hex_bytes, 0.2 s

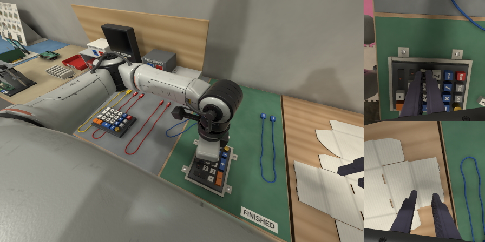R 443 331 79, 0 100 0, -71 0 70, 30. L 69 408 161, 0 100 0, 23 0 97, 7. Base. Head 25 52. Camera 459, 0 79 62, 100 0 0

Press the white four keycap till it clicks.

800800800800800800C377FF7FF827800800800EF2800800800800800
